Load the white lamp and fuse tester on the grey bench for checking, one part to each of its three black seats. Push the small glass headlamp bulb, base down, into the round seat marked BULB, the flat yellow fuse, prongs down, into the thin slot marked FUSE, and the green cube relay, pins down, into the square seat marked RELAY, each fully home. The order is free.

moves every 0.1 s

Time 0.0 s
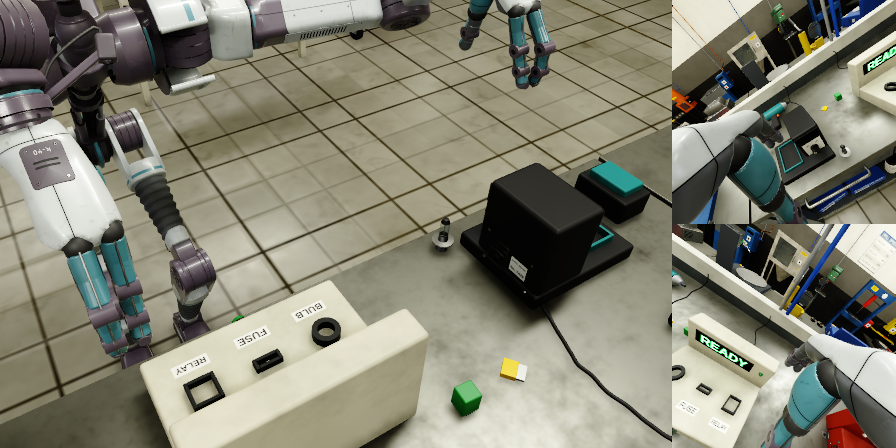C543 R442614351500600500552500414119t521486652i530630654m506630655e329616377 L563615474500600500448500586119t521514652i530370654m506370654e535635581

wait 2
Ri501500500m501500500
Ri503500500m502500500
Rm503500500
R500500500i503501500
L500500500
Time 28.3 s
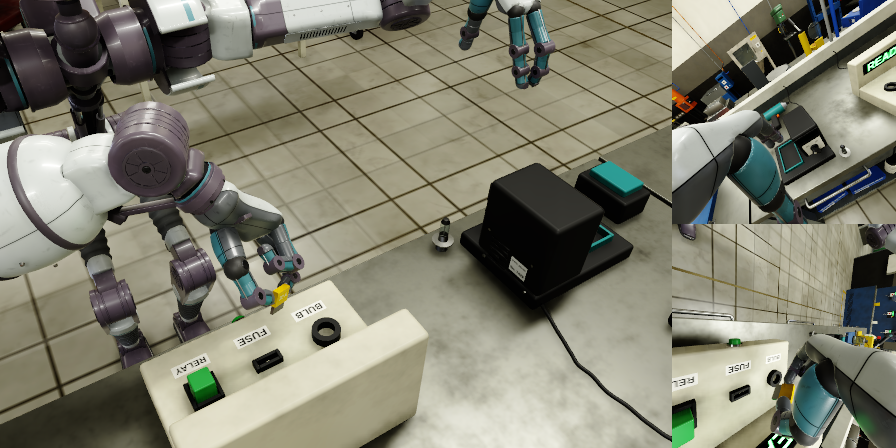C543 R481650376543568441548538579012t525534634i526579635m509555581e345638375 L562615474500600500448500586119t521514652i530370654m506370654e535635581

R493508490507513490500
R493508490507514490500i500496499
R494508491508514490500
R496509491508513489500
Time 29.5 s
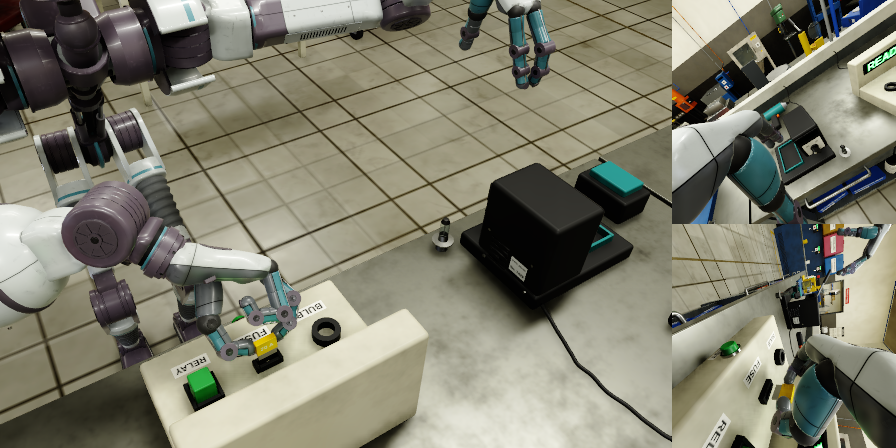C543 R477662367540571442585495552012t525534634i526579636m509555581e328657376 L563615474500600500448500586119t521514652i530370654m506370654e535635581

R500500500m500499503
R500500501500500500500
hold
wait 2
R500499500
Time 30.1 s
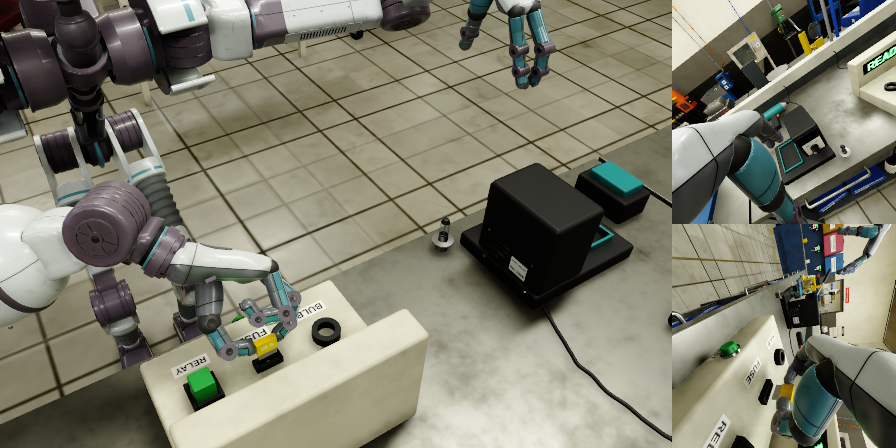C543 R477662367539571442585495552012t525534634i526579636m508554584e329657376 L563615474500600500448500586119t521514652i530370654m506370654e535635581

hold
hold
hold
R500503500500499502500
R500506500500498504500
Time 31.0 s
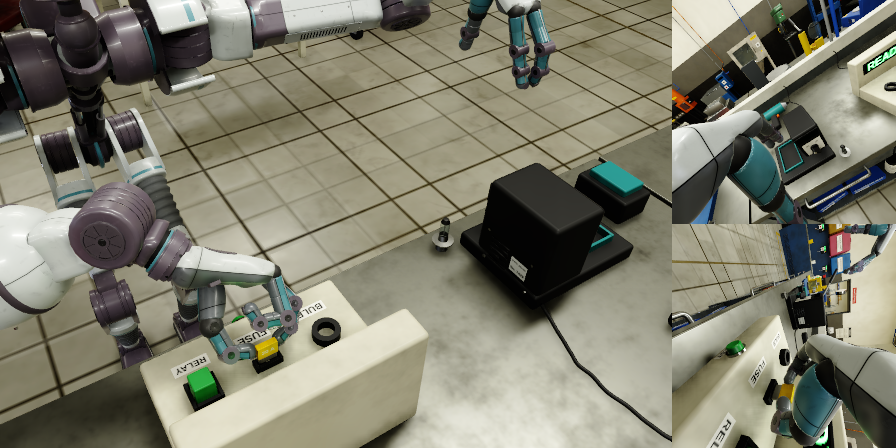C543 R477664367537573442585499553012t525534634i526579636m508554584e330656376 L563615474500600500448500586119t521514652i530370654m506370654e535635581

hold
hold
R500502501
R500504501
R500506500500500499500
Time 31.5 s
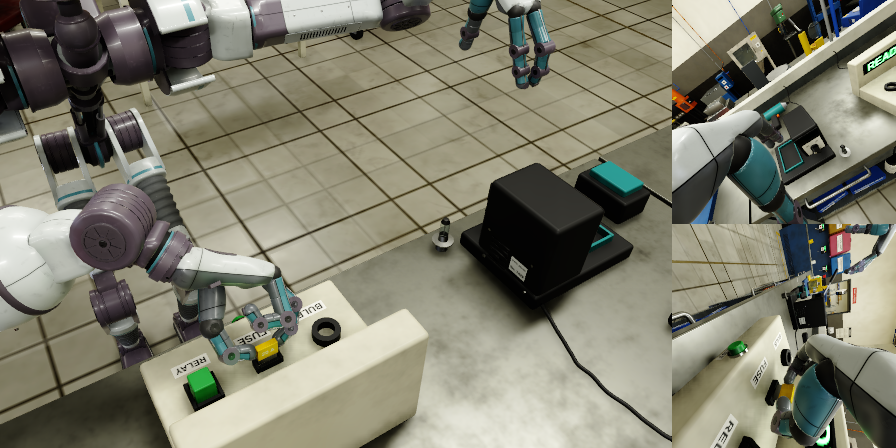C543 R477665367537573442585499553012t525534634i526579636m508554584e330657376 L563615474500600500448500586119t521514652i530370654m506370654e535635581

R500506500
R500505500
R500503500
hold
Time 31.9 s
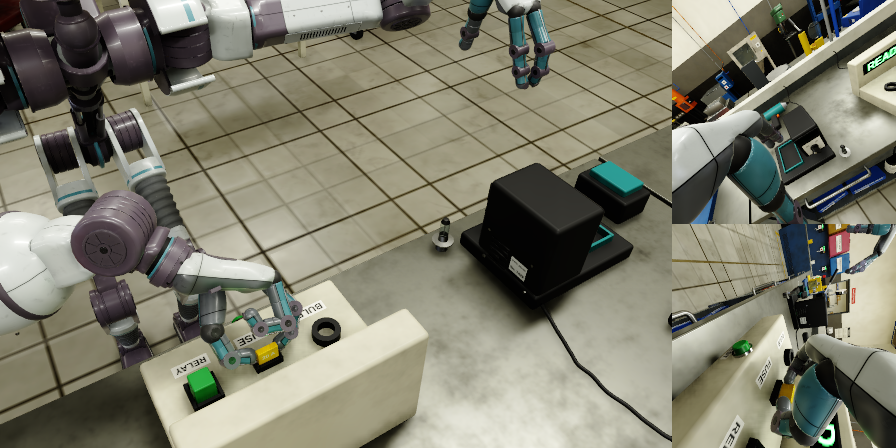C543 R477667367537572442585499553012t525534634i526579636m508554584e329658376 L563615474500600500448500586119t521514652i530370654m506370654e535635581

hold
hold
R500500500i500498499m500500501
Rt500501500i500499500m500500501
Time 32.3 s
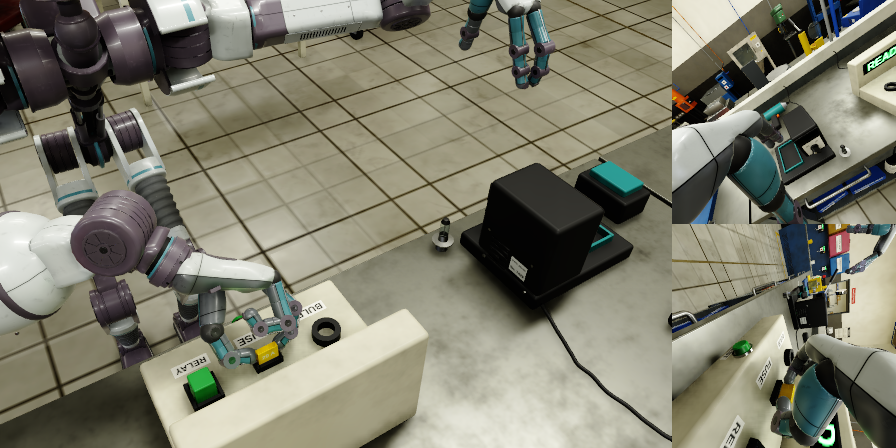C543 R477667367537572442585499553012t525534634i526579636m508554585e329658376 L562615474500600500448500586119t521514652i530370654m506370654e535635581

Rt500499500i500501500m500500499
Rm500500499
Rt500499500i500501500
Rt500498500i500501500
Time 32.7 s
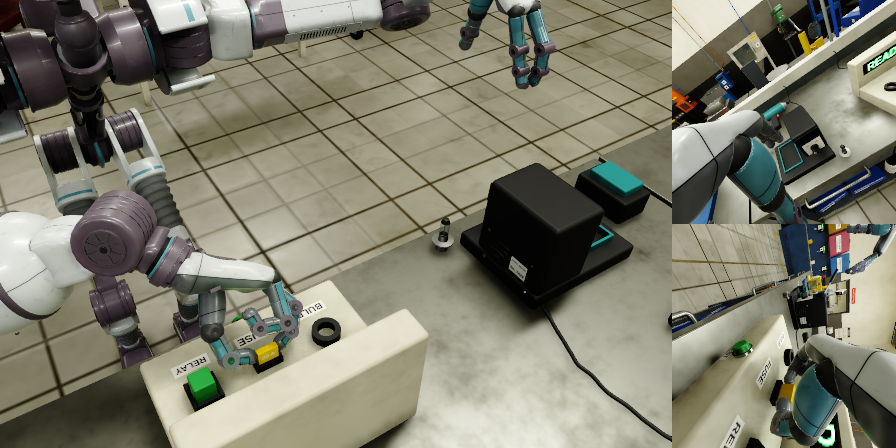C543 R477667367537572442585499553014t525533634i526580636m508554584e329658376 L563615474500600500448500586119t521514652i530370654m506370654e535635581

Rt500496501i499503500
Rt500493500i499507499m500500503
Rt499496499m500500506
Rt499500499m500500507
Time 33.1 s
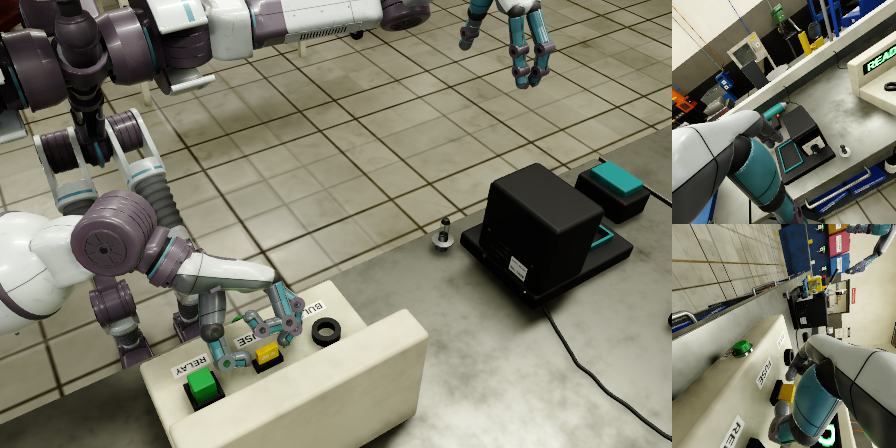C543 R477667367537572442585499553023t525527633i525587635m508554588e329658376 L563615474500600500448500586119t521514652i530370654m506370654e535635581

R500499500i500501500m500500505
R500495500m500500503
R499490499
R495482498e497488498
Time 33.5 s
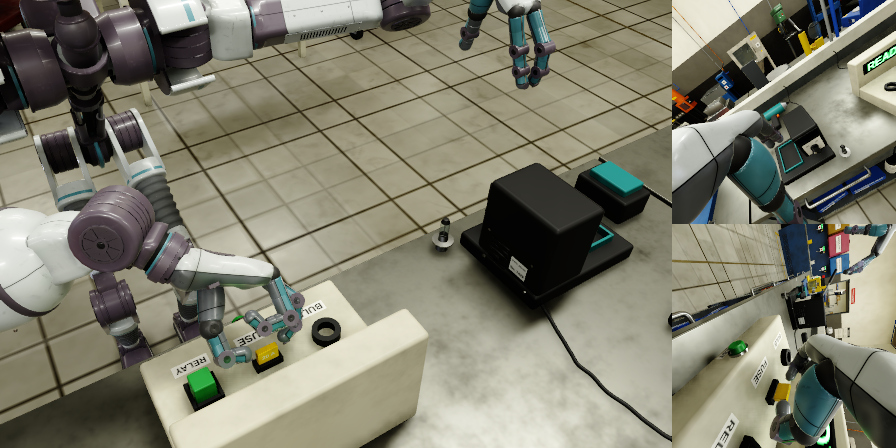C543 R476664367537572442585499553021t524529633i525587635m508554592e329658376 L563615474500600500448500586119t521514652i530370654m506370654e535635581

R489475497e492484498
R478471493e483486499
R468473490e474489500
R460476487e466489501
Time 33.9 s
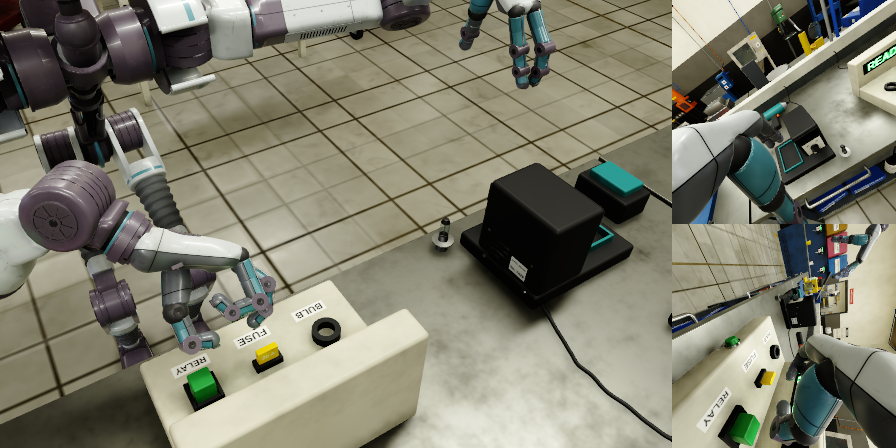C543 R466652364538572442585499553021t524529633i525587635m508554592e322652375 L563615474500600500448500586119t521514652i530370654m506370654e535635581

R456480486e462491503
R454482485e460493504
R454484485e460494506
R453485484e460495508
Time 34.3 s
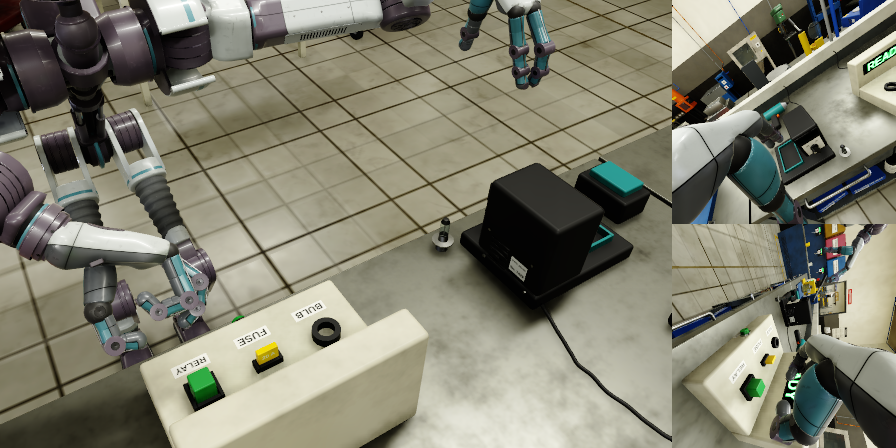C543 R446645357538572442585499553021t524529633i525587635m508554592e305649377 L563615474500600500448500586119t521514652i530370654m506370654e535635581

R453484485e462494509
R453485485e463495510
R454485484e465495511
R456486485e466494512
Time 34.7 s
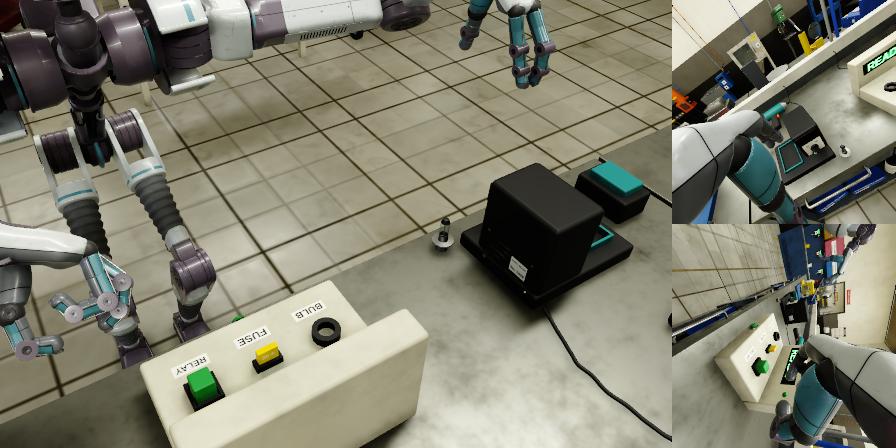C543 R426638351538572442585499553021t524529633i525587635m508554592e289646381 L563615474500600500448500586119t521514652i530370654m506370654e535635581

R460488487
R471491490
R483495494
R493498497
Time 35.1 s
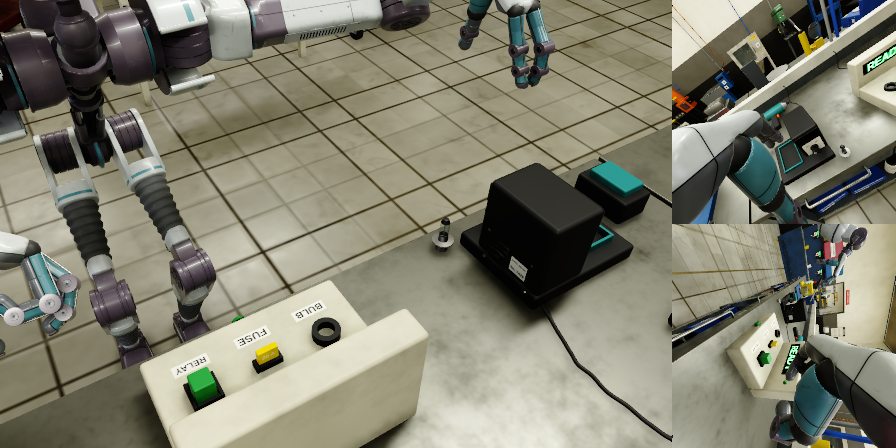C543 R415635348538572442585499553021t524529633i525587635m508554592e279645385 L562615474500600500448500586119t521514652i530370654m506370654e535635581

hold
R501500500500500500500
hold
R500500500
hold
Li502500500m501500500
Li503500500m502500500
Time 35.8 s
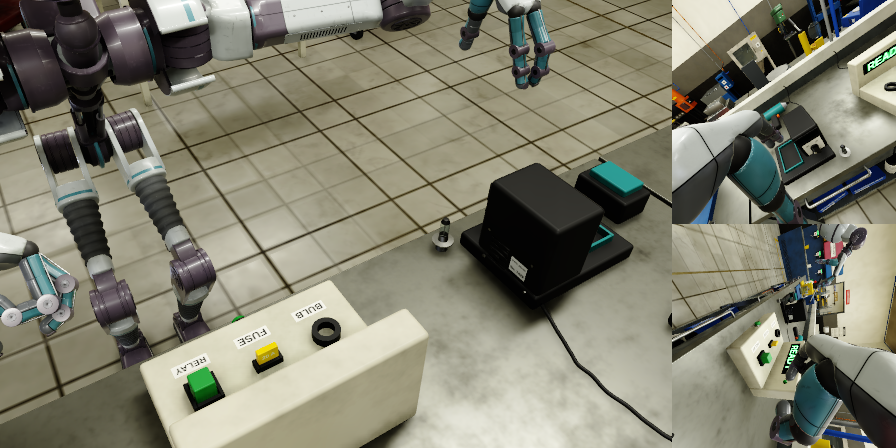C543 R415635348538572442585499553021t524529633i525587635m508554592e279645385 L563615474500600500448500586119t521514652i531371654m506370654e535635581

Li503500500m503500500
hold
hold
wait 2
L498501495500503500500t500499500i500504501m500502500
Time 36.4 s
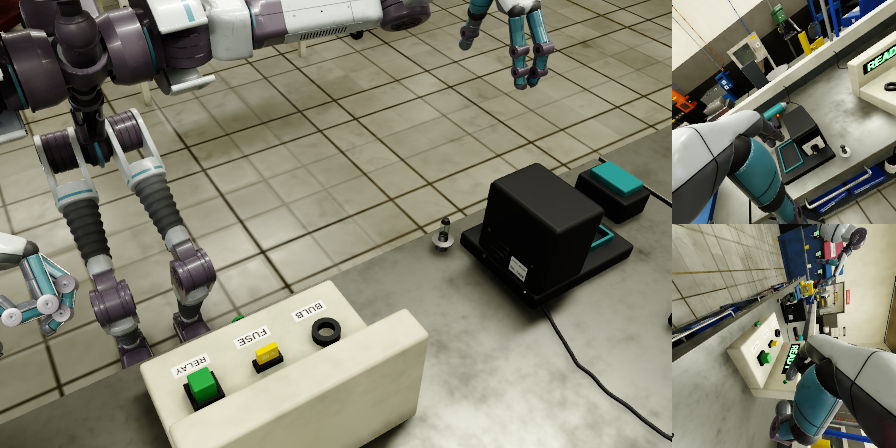C543 R415635348538572442585499553021t524529633i525587635m508554592e279645385 L563615474500600500448500586119t521514652i533371654m509370654e535635581

L495504489500506500500t500495501i500508501m500505500
L491508480500510500500t500492501i500510501m500508500
L487511474500514500500t500490501i501510500m500510500
L485515469500517500500t500490501i501510500m500511500
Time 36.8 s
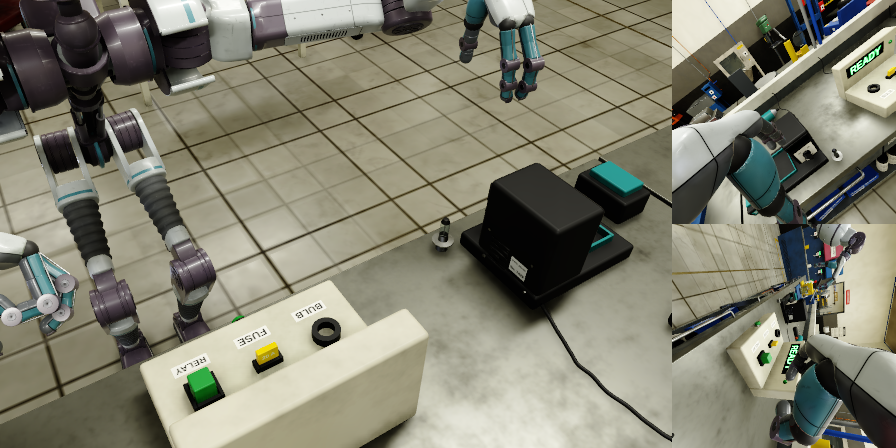C543 R415635348538572442585499553021t524529633i525587635m508554592e279645385 L559618467501600500461500592105t522506653i533382655m509378654e537636576

L485518468500518500500t500489500i500511500m500511500
L486521469500518501500t500489500i500511500m500511500e503506485
L486523471499518501500t500489500i500511500m500511500
L487525473499518500500t500490500i500511500m500511500
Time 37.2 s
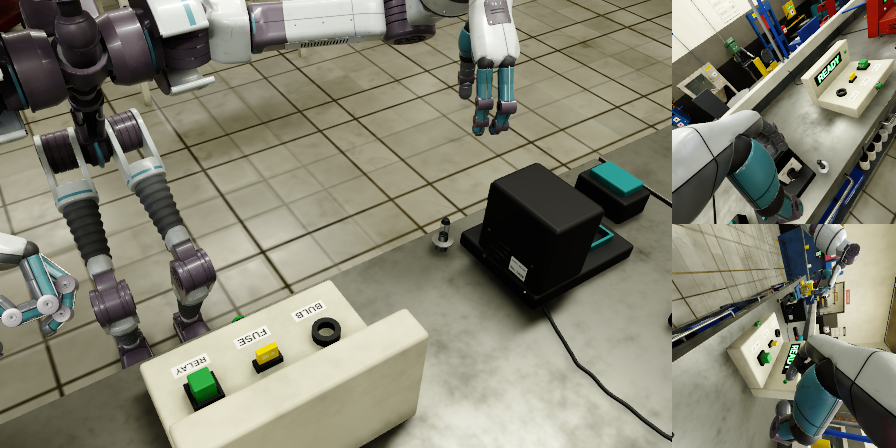C543 R415635348538572442585499553021t524529633i525587635m508554592e279645385 L552626453500600500488500599078t522492653i534396655m509392654e538639568

R500500500 L488528474500519500500t500490500i500511500m500511500
L489530476500519501500t500490500i500511500m500511500
L490533479500518501500t500490500i500511500m500511500
L492535483499518500500t500491500i500506500m500511500
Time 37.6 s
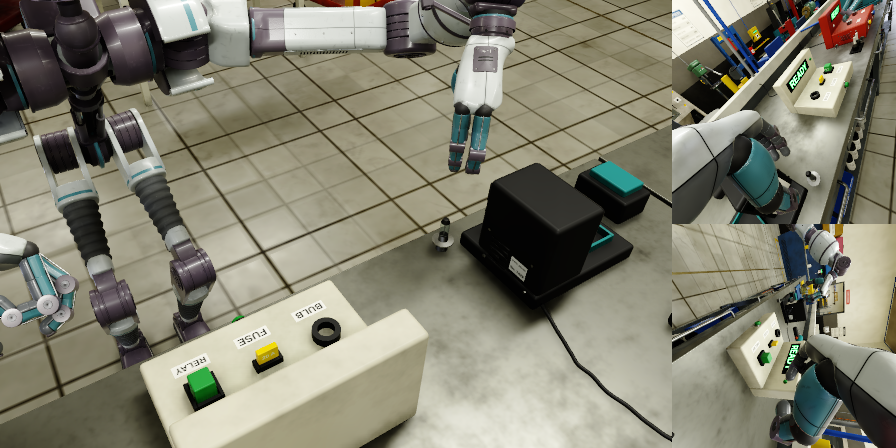C543 R415635347538572442585499553021t524529633i525587635m508554592e279645385 L548639443500600500516500599052t522480653i534410655m509406654e539644561

L493536486499518500500t500491500i500504500m500505500
L494537489500518501500t500497500m500505500e500511492
L496537491500517501500t500497500
L498533495500513500500i500502500m500501500
